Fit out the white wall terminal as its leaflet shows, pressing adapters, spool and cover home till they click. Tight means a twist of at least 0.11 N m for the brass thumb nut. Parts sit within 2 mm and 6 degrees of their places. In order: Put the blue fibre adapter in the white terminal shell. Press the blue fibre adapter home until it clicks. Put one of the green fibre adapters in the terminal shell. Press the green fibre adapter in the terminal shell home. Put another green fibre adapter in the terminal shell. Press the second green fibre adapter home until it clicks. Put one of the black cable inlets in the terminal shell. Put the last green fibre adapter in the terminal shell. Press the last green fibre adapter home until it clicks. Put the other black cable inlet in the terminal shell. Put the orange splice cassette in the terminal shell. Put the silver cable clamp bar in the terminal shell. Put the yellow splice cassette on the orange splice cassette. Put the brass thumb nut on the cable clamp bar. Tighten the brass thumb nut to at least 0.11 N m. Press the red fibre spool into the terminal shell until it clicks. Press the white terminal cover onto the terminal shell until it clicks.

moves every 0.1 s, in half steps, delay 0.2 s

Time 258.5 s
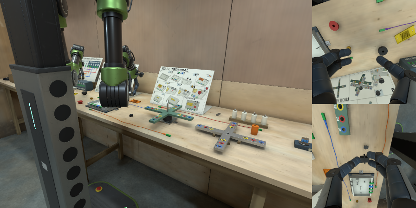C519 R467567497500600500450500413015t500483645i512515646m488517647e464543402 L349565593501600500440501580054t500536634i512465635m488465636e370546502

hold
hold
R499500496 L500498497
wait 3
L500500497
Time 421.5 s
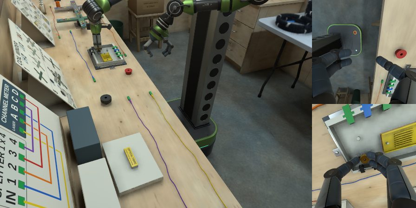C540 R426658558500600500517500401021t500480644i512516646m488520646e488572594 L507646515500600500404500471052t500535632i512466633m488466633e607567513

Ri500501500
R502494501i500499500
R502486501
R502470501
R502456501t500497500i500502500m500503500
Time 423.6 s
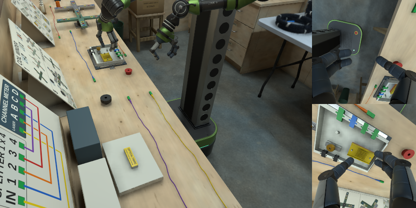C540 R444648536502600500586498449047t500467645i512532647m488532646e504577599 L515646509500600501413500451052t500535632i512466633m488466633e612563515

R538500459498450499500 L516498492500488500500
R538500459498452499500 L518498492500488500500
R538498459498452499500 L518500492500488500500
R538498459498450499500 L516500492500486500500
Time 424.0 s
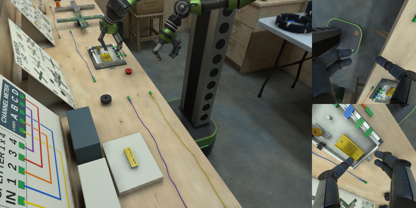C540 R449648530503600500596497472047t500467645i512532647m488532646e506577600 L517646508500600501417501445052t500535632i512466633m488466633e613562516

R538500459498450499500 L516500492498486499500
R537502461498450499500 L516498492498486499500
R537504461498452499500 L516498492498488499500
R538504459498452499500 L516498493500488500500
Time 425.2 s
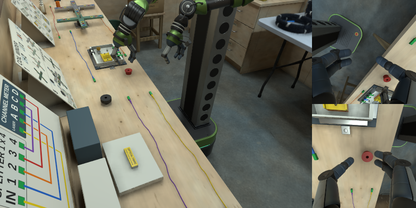C540 R468653510504600503585495553047t500467645i512532647m488532646e508577597 L525646503500600501431500428052t500535632i512466633m488466633e617559520

hold
hold
hold
R503508503501500498500
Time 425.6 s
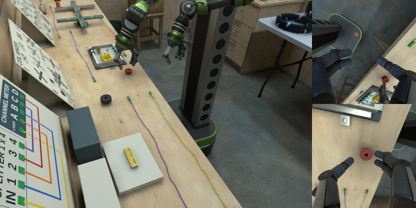C540 R470656508504600503580495560047t500467645i512532647m488532646e508577595 L526646503500600500433500426052t500535632i512466633m488466633e618559520

R507516503
R507524503
R507526503
R505530504
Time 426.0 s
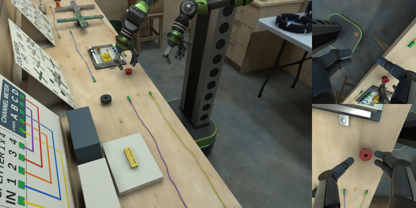C540 R470657508505600503580494560047t500467645i512532647m488532646e508577595 L526646503500600500433500426052t500535632i512466633m488466633e618559520

R503530503
R501528503
R501522503
R501514503
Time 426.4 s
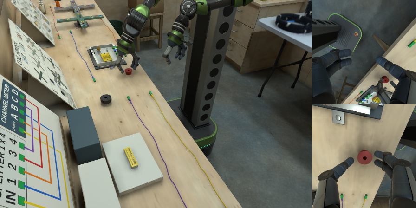C540 R471662508505600503580494560047t500467645i512532647m488532646e508576594 L526646503500600500433500426052t500535632i512466633m488466633e618559520

hold
hold
Rt500504500i500496500m500496500
Ri500495500m500495500
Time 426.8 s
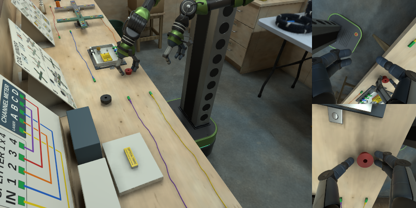C540 R471665508505600503580494560047t500468645i512532647m488532646e508576593 L526646503500600500433500426052t500535632i512466633m488466633e618559520

Rt500505500i500495500
Rt500504500i500495500m500495500
R501502503t500504500i500495500m500495500
Rt500504500i500495500m500495500
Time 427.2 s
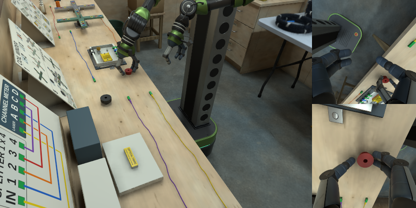C540 R471665508504600503580495560038t500471645i512527647m488527646e508576593 L526646503500600500433500426052t500535632i512466633m488466633e618559520

Rt500504500i500495500m500495500
Rt500504500i500495500m500495500
Rt500504500i500495500m500495500
Rt500499500i500495500m500495500
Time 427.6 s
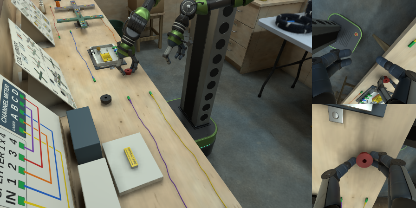C540 R471665508504600503580495560029t500475645i512521647m488521646e508576593 L526646503500600500433500426052t500535632i512466633m488466633e618559520

Rt500499500i500495500m500495500
Rt500502500i500499500m500499500
Rt500506499i500498499m500498499
Rt500510498i500496498m500496498
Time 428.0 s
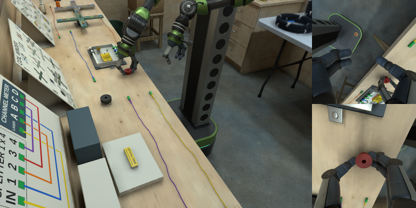C540 R471665508504600503580495560025t500475645i512517647m488518647e508576593 L526646503500600500433500426052t500535632i512466633m488466633e618559520

Ri500495498m500495498
R501496503t500508498i500493498m500493498
R501490503
R501482503
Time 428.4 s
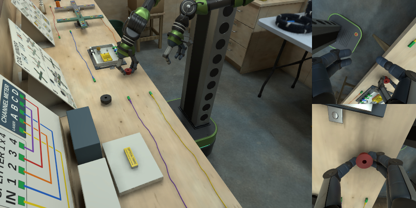C540 R471665508505600503580495560022t500478645i512518646m488518646e508576593 L526646503500600500433500426052t500535632i512466633m488466633e618559520

R499476502
R499468502
R501462503
R501454503
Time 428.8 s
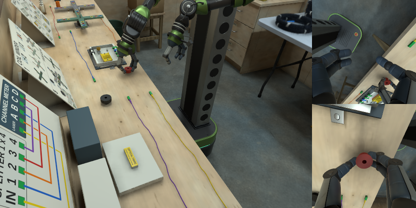C540 R471662508505600503580494560022t500478645i512517646m488517646e508576594 L526646503500600500433500426052t500535632i512466633m488466633e618559520

R501450503
R499450502
R499456502
R501470503
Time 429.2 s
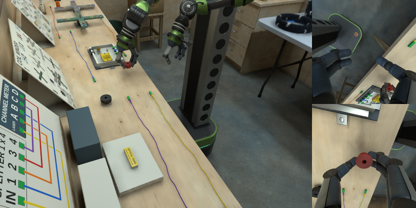C540 R471654508505600503579495560022t500478645i512517646m488517646e509577597 L526646503500600500433500426052t500535632i512466633m488466633e618559520

hold
R501492503
hold
hold
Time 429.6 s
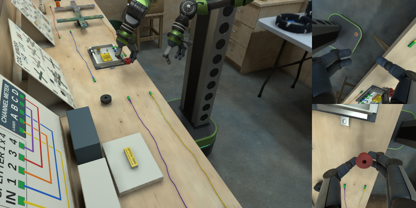C540 R471651508505600503579494560022t500478645i512517646m488517646e509577597 L526646503500600500433500426052t500535632i512466633m488466633e618559520

hold
R491494518500510500500
R479488535499520502500
R466488557499532502500
R459490574499540502500
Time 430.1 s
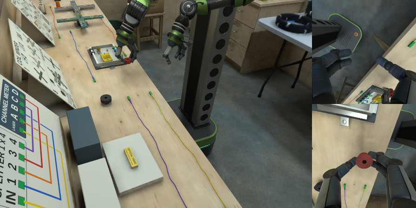C540 R470650509505600503581494558022t500478645i512517646m488517646e509578599 L526646503500600500433500426052t500535632i512466633m488466633e618559520

R453494584500546500500
R451494588500550500500
R451496588500550500500
R451496588500550500500
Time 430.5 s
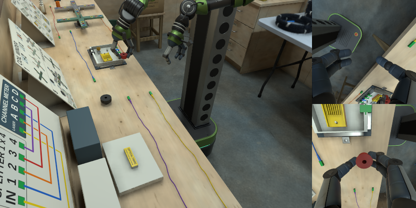C540 R465648519505600502591495542022t500478645i512517646m488517646e510579604 L526646503500600500433500426052t500535632i512466633m488466633e618559520

R452496586500550500500
R452498586502550501500
R452498586502550501500
R452500586502550501500
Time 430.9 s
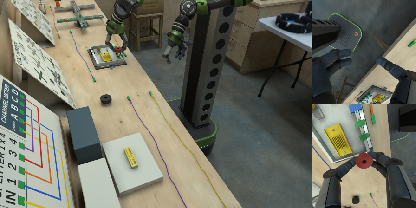C540 R456648533506600500599494514022t500478645i512517646m488517646e512580611 L526646503500600500433500426052t500535632i512466633m488466633e618559520

R453500584502550501500
R453504584502550501500
R454514587502550501500
R455526583500550500500
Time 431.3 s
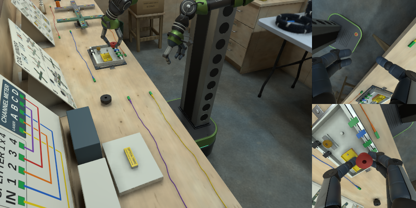C540 R448648547506600498599494486022t500478645i512517646m488517646e513580614 L526646503500600500433500426052t500535632i512466633m488466633e618559520

R462534571501542498500
R472536553500532500500
R483526532502518501500
hold
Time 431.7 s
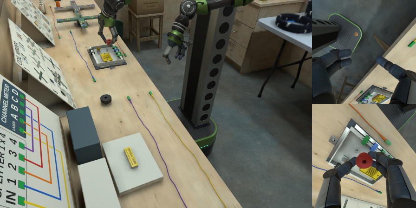C540 R440651560506600497591494459022t500478645i512517646m488517646e513580615 L526646503500600500433500426052t500535632i512466633m488466633e618559520

hold
R501500503
hold
hold
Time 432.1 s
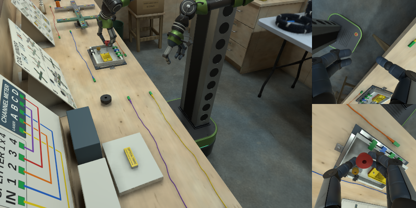C540 R438655564505600497587494452022t500478645i512517646m488517646e512580615 L526646503500600500433500426052t500535632i512466633m488466633e618559520

R494516493
R491530485500502500500
R490532483
R493522486
hold
